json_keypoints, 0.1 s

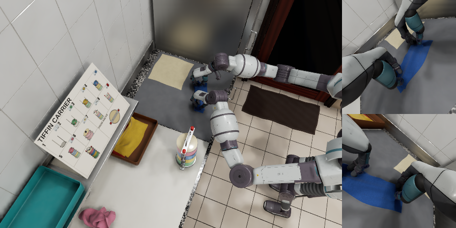R 892 -217 32, 0 0 -100, 98 20 0, 14, tips 21 41 153, 30 75 155, 6 75 155. L 828 -63 29, 1 0 -100, -95 31 -1, 14, tips 21 -41 153, 30 -75 155, 6 -75 154. Base. Camera 629 892 1519, 20 -47 -86, -92 -39 0
{"right": {"points": [892.0, -217.8, 152.3, 875.2, -220.8, 32.4, 908.4, -214.0, 32.3], "thumb": [21.0, 40.7, 153.2], "index": [29.8, 74.9, 154.8], "middle": [5.7, 75.1, 154.8]}, "left": {"points": [826.8, -63.3, 148.7, 811.5, -57.8, 28.7, 843.5, -68.2, 28.8], "thumb": [21.4, -41.0, 153.1], "index": [30.0, -75.2, 154.6], "middle": [5.7, -75.0, 154.4]}, "base": [0.0, 0.0, 0.000]}

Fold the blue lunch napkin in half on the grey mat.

{"right": {"points": [892.0, -217.8, 150.8, 874.9, -220.9, 30.8, 908.7, -214.0, 30.8], "thumb": [20.9, 40.3, 153.3], "index": [29.7, 75.2, 154.9], "middle": [5.7, 75.3, 154.9]}, "left": {"points": [826.8, -63.3, 147.1, 811.5, -57.7, 27.1, 843.6, -68.2, 27.2], "thumb": [21.3, -40.8, 153.2], "index": [29.9, -74.8, 154.9], "middle": [5.8, -75.3, 154.6]}, "base": [0.0, 0.1, 0.000]}
